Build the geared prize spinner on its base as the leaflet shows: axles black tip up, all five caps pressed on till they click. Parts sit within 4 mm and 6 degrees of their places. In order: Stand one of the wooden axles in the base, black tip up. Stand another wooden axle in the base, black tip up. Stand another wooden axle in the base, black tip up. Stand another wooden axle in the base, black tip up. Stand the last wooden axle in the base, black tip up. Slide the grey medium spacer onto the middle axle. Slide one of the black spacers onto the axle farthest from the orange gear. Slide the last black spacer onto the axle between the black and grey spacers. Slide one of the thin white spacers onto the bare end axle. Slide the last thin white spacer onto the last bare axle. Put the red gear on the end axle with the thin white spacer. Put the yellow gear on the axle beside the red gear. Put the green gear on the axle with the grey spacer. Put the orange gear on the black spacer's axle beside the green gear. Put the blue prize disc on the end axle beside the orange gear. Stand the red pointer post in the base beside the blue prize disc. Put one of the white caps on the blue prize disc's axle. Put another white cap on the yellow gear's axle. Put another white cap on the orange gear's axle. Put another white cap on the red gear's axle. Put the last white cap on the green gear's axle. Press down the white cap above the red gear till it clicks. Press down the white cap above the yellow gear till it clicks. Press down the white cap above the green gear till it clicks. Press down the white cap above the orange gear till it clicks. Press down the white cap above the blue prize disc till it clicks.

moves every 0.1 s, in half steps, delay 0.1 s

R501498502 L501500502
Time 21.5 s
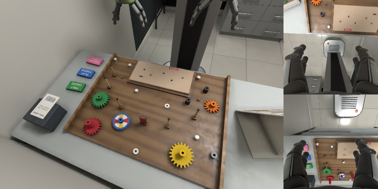C557 R477594415500600500594500465126t518426647i518574647m482574647r482426647e521556473 L560583379500600500406500535126t518574647i518426647m482426647r482574647e609545433

R519498489500492500500
R501498502500500500500
hold
hold
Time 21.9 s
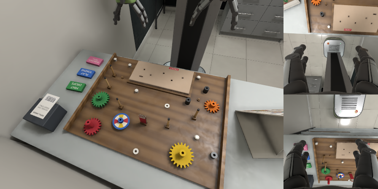C557 R477594415500600500594500465126t518426647i518574647m482574647r482426647e521555473 L560583379500600500406500535126t518574647i518426647m482426647r482574647e609545433

hold
hold
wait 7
B503498500
B513492499
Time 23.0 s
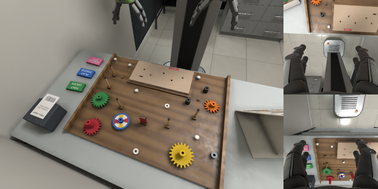C557 R477594415500600500594500465126t518426647i518574647m482574647r482426647e521555473 L560583379500600500406500535126t518574647i518426647m482426647r482574647e609545433

B526484497
B539476496
B546471495
B549469495
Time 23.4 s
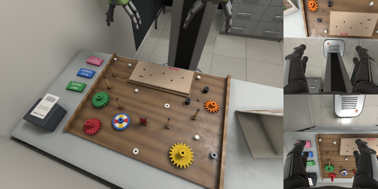C557 R467593409499600500593501464126t518426647i518574647m482574647r482426647e513555467 L550582372499600500407500536126t518574647i518426647m482426647r482574647e600545426

B545472495
B538477496
B525485497
hold
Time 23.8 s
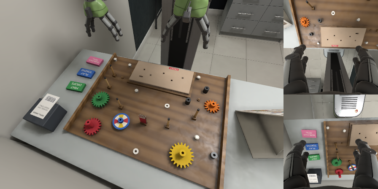C557 R446595395501600501593500463126t518426647i518574647m482574647r482426647e495555455 L529583357501600501407501537126t518574647i518426647m482426647r482574647e582545413

hold
hold
hold
hold
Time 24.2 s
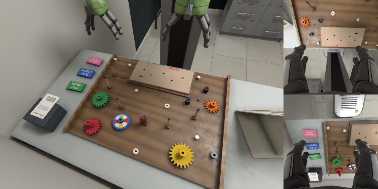C557 R449593397499600500593500463126t518426647i518574647m482574647r482426647e494555454 L531582359500600500407500537126t518574647i518426647m482426647r482574647e580545412

hold
hold
hold
hold
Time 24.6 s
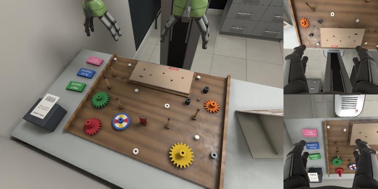C557 R447595395500600500593500463126t518426647i518574647m482574647r482426647e493555453 L529583357500600500407500537126t518574647i518426647m482426647r482574647e580545411

hold
hold
R501502502 L503502500
R499514498e499512498 L499514498e499512498
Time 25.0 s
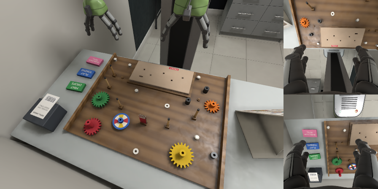C557 R448594396500600500593500463126t518426647i518574647m482574647r482426647e493555453 L530583358500600500407500537126t518574647i518426647m482426647r482574647e580545411

R499526498e499526498 L497526500e499526498
R500540500e500540500 L498540501e500540500
R501548502e500548500 L501548502e500548500
R502556503e501552502 L504556502e501554502
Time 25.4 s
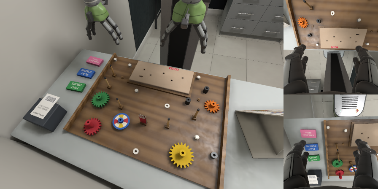C557 R447601396500600500593500463126t518426647i518574647m482574647r482426647e493560453 L530589358500600500407500537126t518574647i518426647m482426647r482574647e580550411

R502552503e500552500 L504552502e500552500
R502546503e500548500 L501546502e500548500
R501542502e500544500 L501542502e500544500
R501542502e500542500 L501542502e500542500
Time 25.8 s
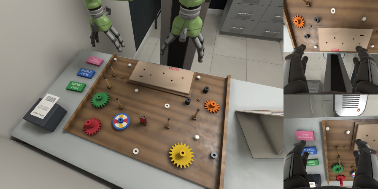C557 R447611396500600500593500463126t518426647i518574647m482574647r482426647e493571453 L530600358500600500407500537126t518574647i518426647m482426647r482574647e580560411

R501540502e500542500 L501542502e500542500
R501542502e500544500 L501542502e500544500
R501542502e499544498 L501542502e500544500
R501544502e500544500 L501544502e500544500
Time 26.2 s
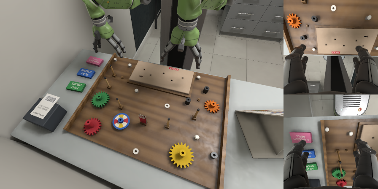C557 R447620396500600500593500463126t518426647i518574647m482574647r482426647e493580453 L530609358500600500407500537126t518574647i518426647m482426647r482574647e580569411

R501542502e500542500 L501542502e500544500
R501536502e499538498 L501536502e500538500
R501522502e496530498 L501522502e497530500
R501508502 Le500514500
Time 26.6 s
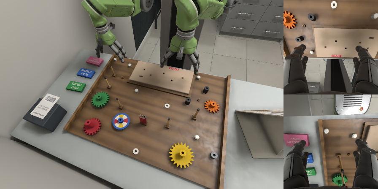C557 R447629396500600500593500463126t518426647i518574647m482574647r482426647e493588453 L530617358500600500407500537126t518574647i518426647m482426647r482574647e580578411

Re497504500 Le497504500
L501500502
hold
hold
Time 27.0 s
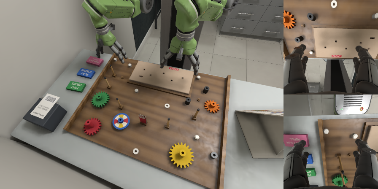C557 R447629396500600500593500463126t518426647i518574647m482574647r482426647e493590453 L530618358500600500407500537126t518574647i518426647m482426647r482574647e580580411

R501498492t500503500i500497500m500497500r500503500 L504496489500488500500t500497500i500504500m500504500r500496500
R501496482498502501500t500509500i500491500m500491500r500509500 L505494476502474499500t500491500i500509500m500509500r500491500
R501492472497504502500t500512500i500488500m500488500r500512500 L505496464504454499500t500488500i500512500m500512500r500488500
R499490466494504502500t500510500i500489500m500489500r500511500 L503498455506438501500t500490500i500511500m500511500r500489500
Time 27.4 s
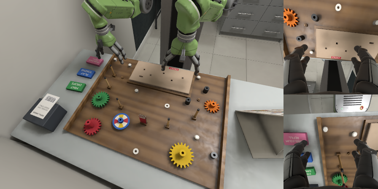C557 R447629393499600500593500462119t518432647i518567647m482567647r482433647e492590452 L530617354501600501403500525119t518568647i518433647m482433647r482567647e578580409

R499484463491506504500t500507500i500489500m500489500r500511500 L504498452506426501500t500493500i500511500m500511500r500489500
R500480460489508506500t500506500i500489500m500489500r500511500 L503498455506422501500t500494500i500511500m500511500r500489500
R503476460486510508500t500505500i500489500m500489500r500511500 L501498459506418501500t500495500i500511500m500511500r500489500
R501474462484512509500t500506500i500489500m500489500r500511500 L503498460507418502500t500494500i500511500m500511500r500489500
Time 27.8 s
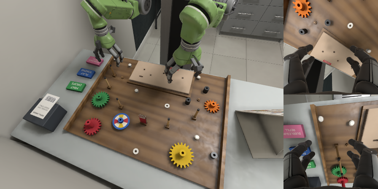C557 R447625385496600494591501458094t518443647i518553647m482553647r482447647e490590449 L531617345498600506404500473095t518557647i518447647m482447647r482553647e574580401

R502474466483514508500t500507500i500489500m500489500r500511500 L503498460505418504500t500493500i500511500m500511500r500489500e493500470
R500476470483514508500t500508500i500489500m500489500r500511500 L504500459504418505500t500492500i500511500m500511500r500489500e496500475
R501480474483514510500t500509500i500489500m500489500r500511500e499508498 L504500459504416505500t500491500i500512500m500512500r500488500e500500480
R500484477483514510500t500509500i500488500m500488500r500512500e512486519 L506498458502416506500t500491500i500512500m500512500r500488500
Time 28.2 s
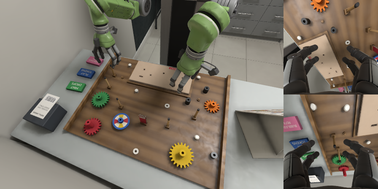C557 R447621377489598483586501449073t518452647i518540647m482540647r482460647e490592447 L531617336492599507435500424073t518548647i518460647m482460647r482540647e572580395

R502488483483512508500t500509500i500488500m500488500r500512500 L506498458500416507500t500491500i500512500m500512500r500488500e502506483
R502492489486510508500t500509500i500487500m500487500r500513500e508492514 L509500458500416507500t500491500i500512500m500512500r500488500e505510486
R501498492489508506500t500512500i500487500m500487500r500513500e506502508 L511502459500416507500t500488500i500513500m500513500r500487500e505520486
R501500492492506503500t500512499i500488499m500488499r500512499 L512500456499416508500t500488500i500512500m500512500r500488500
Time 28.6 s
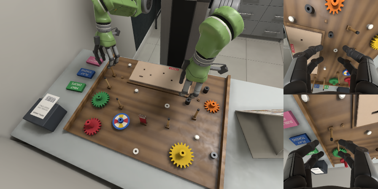C557 R446618373481595475581501442047t518463647i518526647m482526647r482474647e492590451 L532617327484599502489500401047t518537647i518474647m482474647r482526647e573581392

Rt500513499i500494499m500494499r500506499 L512500456499416508500t500487500i500506500m500506500r500494500
Rt500513500i500496500m500496500r500504500 L516500455498416507500t500487500i500504500m500504500r500496500
Rt500503499i500494498m500494498r500506498 L518502454496416505500t500495498i500508497m500508497r500492497
Rt500514495i500475490m500475490r500525490 L519502453495420506500t500484493i500526488m500526488r500474488
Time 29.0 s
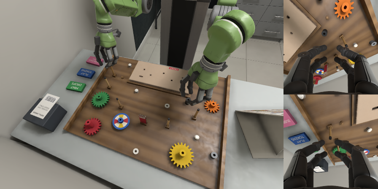C557 R446618372480594473580500440022t518479647i518517647m482517647r482483647e492590452 L535618317482598490547500412022t518521647i518483647m482483647r482517647e573587388

Rt500503500i500500501m500500501r500500501 L519502453495428506500t500498499i500502499m500502499r500498499
Rt500510497i500490496m500490496r500510496 L519502456495440504500t500488497i500512495m500512495r500488495
Rt500497502i500513504m500510503r500490503 L515502464496456501500t500504504i500486506m500490504r500510504
Rt500498502m500508502r500492502 L512504473497472500500
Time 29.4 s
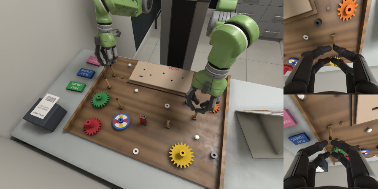C557 R446618372480594473580500440003t518487644i518506643m482507644r482493644e493590452 L538618307486597479582500443000t518511644i518496642m482494643r482506643e573591385

L508502487498486501500
hold
hold
hold
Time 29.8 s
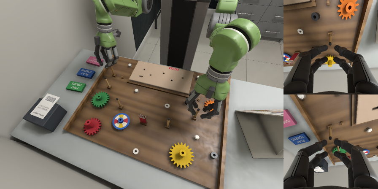C557 R446619372480594473580500440016t518484647i518516646m482516646r482484646e493590452 L540619304487597477587500451017t518516647i518484647m482484646r482516646e572591383

Ri500500501
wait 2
R501514502498500501500 L497514502
R501528502 L495528504
R500536503 L498538504
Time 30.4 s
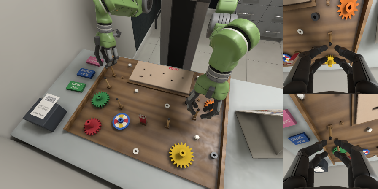C557 R446619372480594472580500440017t518484647i518517647m482516646r482484646e493591452 L539620304487597477587500451017t518517647i518484647m482484646r482516646e572592383

R498534501 L500536503
R501528502 L501526502
R501516502 L501514502
R501506502 L501506502
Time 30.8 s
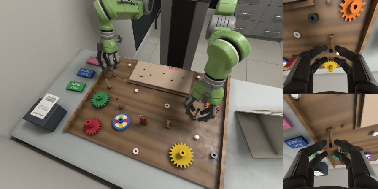C557 R446627372480594472580500440017t518484647i518516647m482516646r482484646e494593454 L539627304487597478587500451017t518517647i518484647m482484646r482516646e573595385

hold
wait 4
R500498503 L500498503
hold
hold
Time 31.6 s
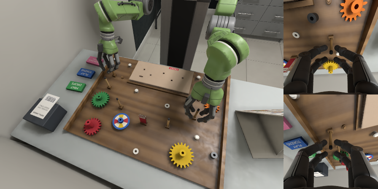C557 R446627372480594472580500440017t518484647i518516647m482516646r482484646e494594454 L539628304487597477587500451017t518517647i518484647m482484646r482516646e573595385

R501498502
L501498502
Rt500503500i500497500m500498500r500502500 Lt500496500i500503500m500502500r500498500
Rt500505500i500494500m500496500r500504500 Lt500494500i500505500m500505500r500495500
Rt500505500m500496500r500504500 Lt500494500i500505500
Rt500505500i500494500m500495500r500505500 Lt500494500i500505500m500505500r500495500
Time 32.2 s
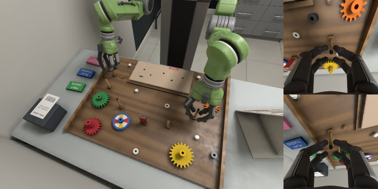C557 R446627372480594472580500440010t518487647i518513647m482514646r482486646e494594454 L539628304487597477587500451010t518512647i518487647m482487647r482513647e573595386

Rt500505500i500494500m500495500r500505500 Lt500494500i500505500m500505500r500495500
Rt500501499i500499499m500495500r500505500 Lt500499499i500501499m500505500r500495500
Rt500500499i500499499m500495500r500505500 Lt500500499i500501499m500505500r500495500
Rm500495500r500505500 Lt500496498i500504498m500501499r500499499
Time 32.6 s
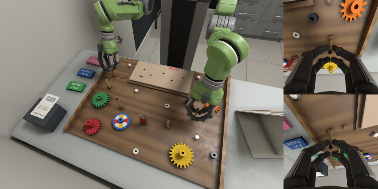C557 R446627372480594472580500440006t518489647i518511647m482509647r482491647e494594454 L539628304487597477587500451006t518510647i518488647m482492647r482508647e573595385

Rt500503499i500495498m500498499r500502499 Lt500493498i500507498m500503498r500497498
Rt500504499i500494498m500497498r500503498
Ri500494498 Lt500495499
Rt500504499
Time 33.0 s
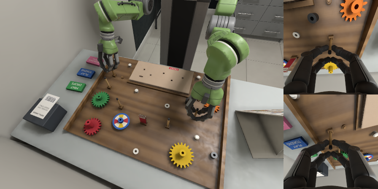C557 R446627372480594472580500440004t518490647i518510647m482507646r482493646e494594454 L539628304487597477587500451004t518508647i518488647m482493646r482507646e573595385

hold
hold
R501476502
R504452502
R511428502e492482483
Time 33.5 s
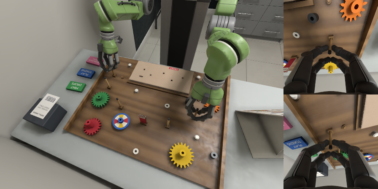C557 R446626373480594472580500440004t518490647i518510647m482507646r482493646e494593454 L539628304487597477587500451004t518508647i518488647m482493646r482507646e573595385

R525420504e492478486
R560434507e501480504
R597464509e512482529 Le500498500
R624498512
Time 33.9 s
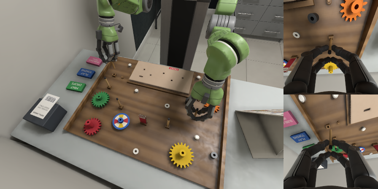C557 R452611373479594472580500440004t518490647i518510647m482507646r482493646e493589453 L539628304487597478587500451004t518508647i518488647m482493646r482507646e573594386

R630520512
R618532511
R602534508
R573530507
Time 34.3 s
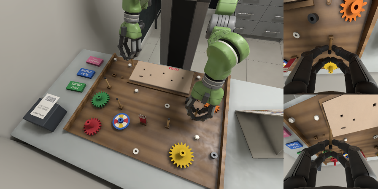C557 R477614375479594472580500440004t518490647i518510647m482507646r482493646e494588462 L539628304487597477587500451004t518508647i518488647m482493646r482507646e573594386

R549522505
R525512504
hold
hold
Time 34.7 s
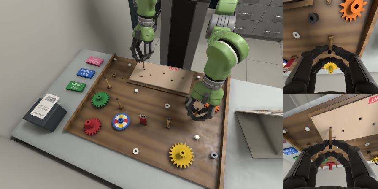C557 R488618376479594472580500440004t518490647i518510647m482507646r482493646e492588464 L539628304487597477587500451004t518508647i518488647m482493646r482507646e573594386

hold
hold
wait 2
R500506503497500502500
R498510501495500504500
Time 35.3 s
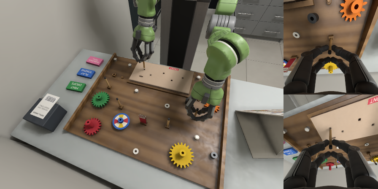C557 R488618376479594472580500440004t518490647i518510647m482507646r482493646e492588464 L539628304487597477587500451004t518508647i518488647m482493646r482507646e573594386

R498510501
R500508503498500501500
R501506502
R501506502
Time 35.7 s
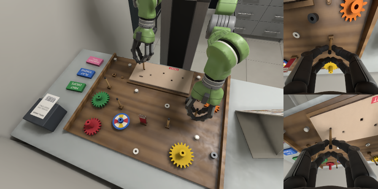C557 R488621376478593470580500440004t518490647i518510647m482507646r482493646e491589466 L539628304487597477587500451004t518508647i518488647m482493646r482507646e573594386

R501508502
R500510503
R501508502
hold
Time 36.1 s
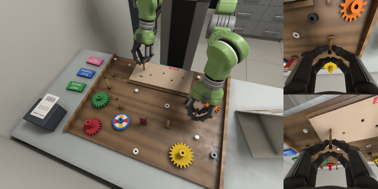C557 R488622376478593470580500440004t518490647i518510647m482507646r482493646e491590466 L539628304487597477587500451004t518508647i518488647m482493646r482507646e573594386

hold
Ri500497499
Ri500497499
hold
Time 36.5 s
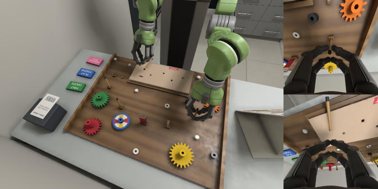C557 R488623376478593470580500440000t518492646i518506646m482507646r482493646e491590467 L539628304487597477587500451004t518508647i518488647m482493646r482507646e573594386

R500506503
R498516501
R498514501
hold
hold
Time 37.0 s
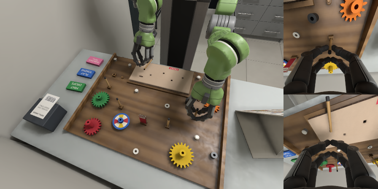C557 R487625376478593470580500440000t518492646i518506646m482507646r482493646e491590467 L539628304487597477587500451004t518508647i518488647m482493646r482507646e573594386

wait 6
Rt500500501i500499500m500499500r500501500
Rt500489504i500513505m500513505r500487505
Rt500464507i500529507m500535507r500465507
Rt500445502i500554503m500557502r500443502
Rt500449497i500555497
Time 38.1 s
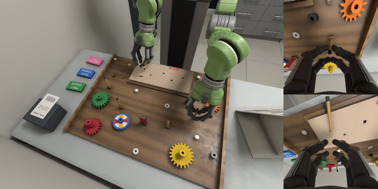C557 R487625376478593470580500440022t518479651i518517650m482519651r482481651e491590467 L539628304487597477587500451004t518508647i518488647m482493646r482507646e573594386

Rt500471495i500541494m500536493r500464493
Rt500486496
Rt500493497
Rr500496499
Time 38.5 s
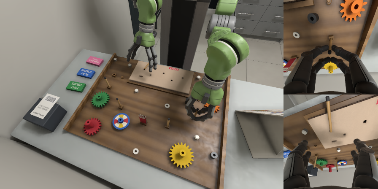C557 R487625376478593470580500440126t518429648i518572648m482570648r482430648e491590467 L539628304487597477587500451004t518508647i518488647m482493646r482507646e573594386

R502500503t500505500i500498500m500498500r500502500
R508508511505498496500t500514500i500492500m500491500r500509500
R515516524511498492500i500489500m500488500r500512500
R525524536521496484500t500509499i500490499m500489499r500511499
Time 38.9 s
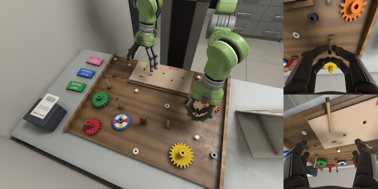C557 R488626376479593471581500441122t518432647i518570647m482569647r482431647e491590467 L539628304487597477587500451004t518508647i518488647m482493646r482507646e573594386

R532530546532492479500t500506499i500490499m500489499r500511499
R533532547535492476500i500490499m500488500r500511500
R530528543532492479500t500504500i500489500m500487500r500512500
R524522535522494486500t500506500i500488500m500487496r500513497
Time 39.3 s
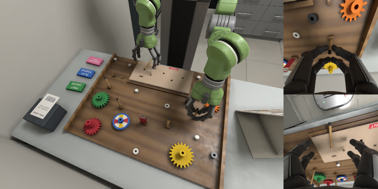C557 R494632385492599489583500444097t518443646i518557647m482554646r482445646e492587467 L539628304487597477587500451004t518508647i518488647m482493646r482507646e573594386

R516516525513496490500t500508500i500487496m500488492r500512493
R509510516t500508500i500488492m500487486r500513487
R503504508502500499500t500508499i500487486m500488488r500512487
Rt500509495i500489488m500489492r500511491
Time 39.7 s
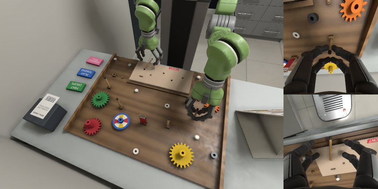C557 R498636391500600500585500447073t518451646i518541643m482537638r482462640e492586467 L539628304487597477587500451004t518508647i518488647m482493646r482507646e573594386

R500498500t500509491i500490492m500490497r500511496
Rt500510488i500490497m500490499r500510499
Rt500511489i500490499r500511500
Rt500510493m500495500r500505500
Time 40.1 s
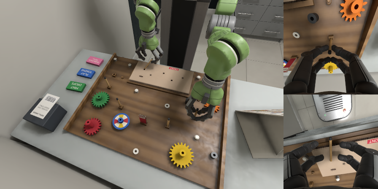C557 R498636391500600500585500447048t518464638i518527631m482524631r482476631e492586467 L539628304487597477587500451004t518508647i518488647m482493646r482507646e573594386

Rt500508497i500495500m500496500r500504500
Rt500507499i500495500m500497500
Rt500506500r500502500
Rt500505500i500498500
